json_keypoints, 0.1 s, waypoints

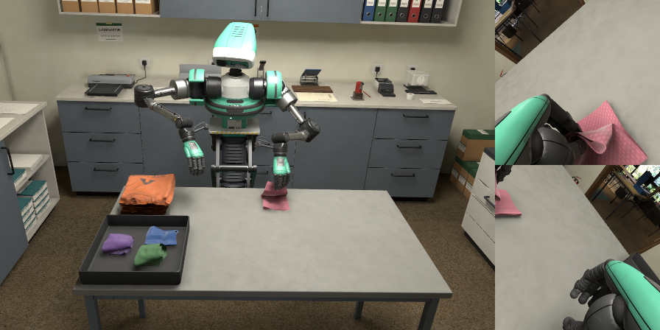R 543 -170 148, 1 0 -100, 88 48 0, 26, tips 15 27 124, 21 67 125, 4 68 125, -13 68 122, -27 70 110. L 564 186 84, -8 -1 -100, -100 -1 8, 0, tips 15 -45 122, 17 -56 126, 4 -52 125, -12 -47 122, -28 -49 109. Base. Camera 2249 -38 1012, -90 5 -44, 4 100 3
{"right": {"points": [542.4, -169.9, 268.0, 523.0, -181.1, 147.9, 563.2, -158.9, 148.1], "thumb": [15.0, 26.5, 124.2], "index": [21.2, 67.2, 125.3], "middle": [4.1, 67.5, 125.3], "ring": [-12.7, 68.3, 121.9], "little": [-27.1, 69.8, 109.6]}, "left": {"points": [573.4, 187.6, 203.3, 554.0, 186.2, 84.5, 573.9, 186.3, 82.9], "thumb": [14.9, -44.6, 122.4], "index": [17.5, -56.4, 126.2], "middle": [4.0, -52.3, 124.8], "ring": [-12.2, -47.3, 122.0], "little": [-28.0, -48.9, 109.5]}, "base": [0.0, 0.0, 0.000]}

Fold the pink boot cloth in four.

{"right": {"points": [542.2, -170.0, 268.1, 522.8, -181.0, 148.0, 562.9, -158.9, 148.3], "thumb": [15.3, 26.6, 123.9], "index": [21.1, 67.3, 125.3], "middle": [4.0, 67.0, 125.1], "ring": [-12.7, 68.2, 121.9], "little": [-27.0, 69.7, 109.6]}, "left": {"points": [605.0, 188.0, 193.7, 573.2, 186.7, 77.6, 592.8, 186.9, 73.9], "thumb": [18.6, -69.4, 109.4], "index": [19.4, -37.8, 118.0], "middle": [4.7, -44.6, 121.1], "ring": [-12.2, -48.0, 122.0], "little": [-27.8, -49.8, 109.5]}, "base": [0.1, 0.0, 0.000]}
